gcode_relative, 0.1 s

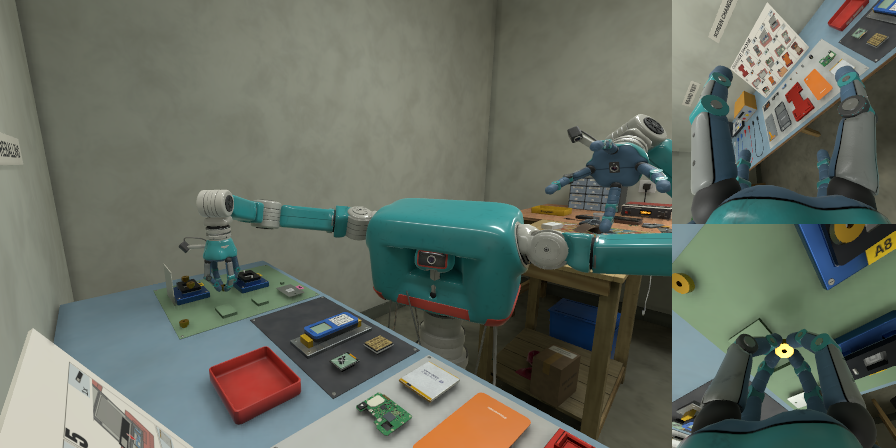R 549 -395 52, 0 -1 -100, -99 11 0, 13, tips 0 -12 123, 13 0 122, 0 15 123, -14 0 123. L 334 352 310, 89 -23 -38, -29 -95 -9, 126, tips 0 73 123, 73 0 123, 0 -73 123, -73 0 123. Base. Camera 1026 318 370, -79 -58 -20, -59 81 -2

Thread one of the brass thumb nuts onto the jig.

T1 G91 G1 X-22.8 Y-5.8 Z1.5 A-0.1 B0.1 C5.4 S0.0
